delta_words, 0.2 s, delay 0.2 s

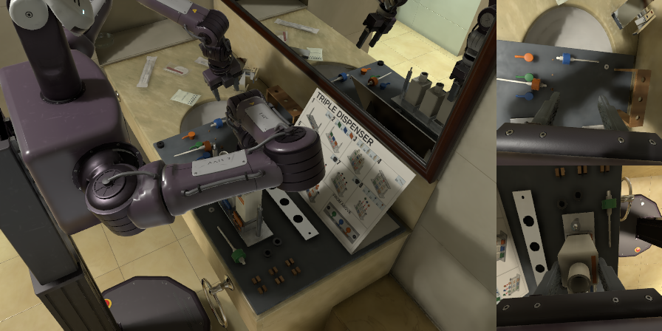R 11 898 749, 0 100 0, -86 0 -51, 55. L -61 850 1113, 11 95 28, 85 -23 47, 60. Base. Camera 1080, 1 73 68, 100 -1 0

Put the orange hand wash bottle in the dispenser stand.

R right 1 down 30 away 1 tipaway 0 close 10 L right 0 B500500500
